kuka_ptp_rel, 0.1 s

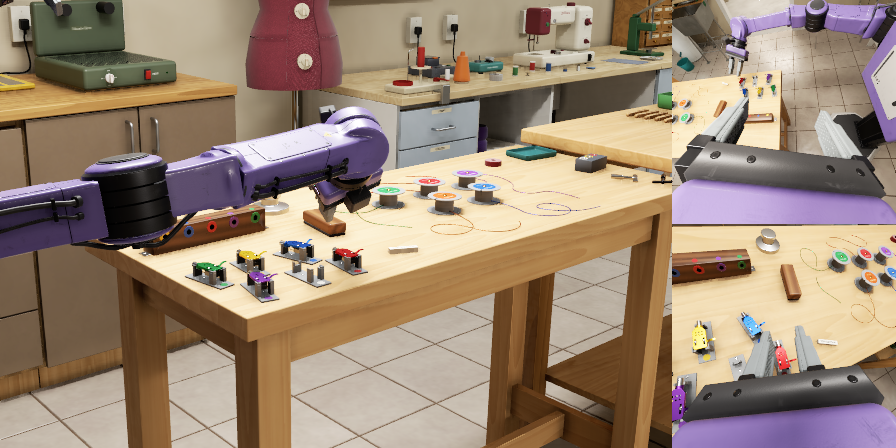R joints 97 25 80 32 122 74 -107, 765 -194 98, 41 66 -63, 91 -25 33, 32. L joints 144 60 73 89 128 96 -94, 452 185 371, 10 -81 -58, -94 10 -31, 94. Torso joints 607. Camera -115 -1246 486, 61 73 -29, 77 -64 1

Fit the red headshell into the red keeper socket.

R: PTP_REL {A1 0.39, A2 -0.74, A3 -1.65, A4 0.44, A5 -1.85, A6 -0.54, A7 0.83}
